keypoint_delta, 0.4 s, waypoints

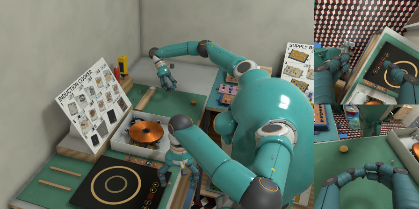R 92 879 1474, 43 69 -59, -60 -27 -75, 0, tips 0 -10 129, 12 4 129, -12 7 131. L 74 778 708, 1 100 0, -99 1 -12, 78, tips 0 48 146, 12 -47 147, -12 -47 147. Base. Camera 976, 0 55 83, 100 -1 0

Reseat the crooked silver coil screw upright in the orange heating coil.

R490507536457488458440485465t500502499i500500500m500498499 L500500500495500500504500501t500500500i500500500m500499500
